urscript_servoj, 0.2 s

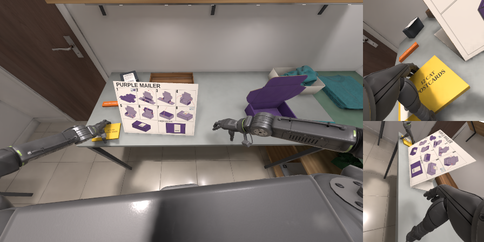R joints 54 81 -90 127 55 -29 12, 374 -241 113, -1 1 -100, 71 71 0, 81, tips 13 -10 103, 18 89 104, 3 90 106, -11 90 102, -23 86 87. L joints 56 66 -99 84 30 -21 67, 499 406 2, 0 0 -100, -100 -3 0, 81, tips 12 23 96, 17 -104 94, 3 -106 94, -10 -103 94, -24 -99 77. Torso joints 806. Base. Head -6 57. Camera 122 -7 663, 54 -5 -84, -10 -100 0
servoj([0.9372, 1.4122, -1.5640, 2.2108, 0.9637, -0.5077, 0.2099]) # right
rq_move(0) # right
set_thumb([0.013, -0.010, 0.103]) # right
set_index([0.018, 0.089, 0.104]) # right
set_middle([0.003, 0.090, 0.106]) # right
set_ring([-0.011, 0.090, 0.102]) # right
set_little([-0.023, 0.086, 0.087]) # right
servoj([0.9713, 1.1449, -1.7330, 1.4613, 0.5241, -0.3614, 1.1671]) # left
rq_move(0) # left
set_thumb([0.012, 0.023, 0.096]) # left
set_index([0.017, -0.104, 0.094]) # left
set_middle([0.003, -0.106, 0.094]) # left
set_ring([-0.010, -0.103, 0.094]) # left
set_little([-0.024, -0.099, 0.077]) # left
set_torso([0.806])
set_base([0.000, 0.000, 0.0000])
set_head([-0.0982, 1.0015])

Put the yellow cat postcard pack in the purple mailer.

set_ring([-0.010, 0.090, 0.102]) # right
set_little([-0.024, 0.086, 0.086]) # right
servoj([0.9746, 1.1495, -1.7333, 1.4684, 0.5260, -0.3650, 1.1647]) # left
set_thumb([0.013, 0.018, 0.099]) # left
set_index([0.017, -0.102, 0.096]) # left
set_middle([0.003, -0.104, 0.096]) # left
set_ring([-0.010, -0.100, 0.096]) # left
set_little([-0.024, -0.098, 0.078]) # left
set_base([0.000, 0.000, -0.0001])
